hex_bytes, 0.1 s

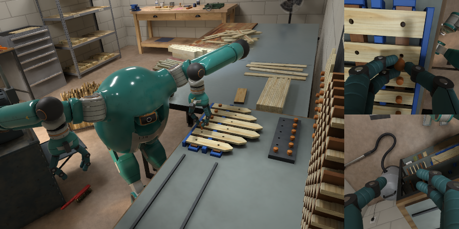R -379 547 624, 0 100 0, 77 0 64, 48, tips 0 -33 145, 12 32 147, -12 32 146. L 72 595 938, 5 100 -3, -88 6 47, 6, tips 0 12 145, 12 -14 147, -12 -9 146. Base. Camera 691, -5 50 86, 100 9 0

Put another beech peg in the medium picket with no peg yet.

8008008008008008009F08008008008008008008008008007FD8078477F18397F6FFF800800800800800800800800800800800800
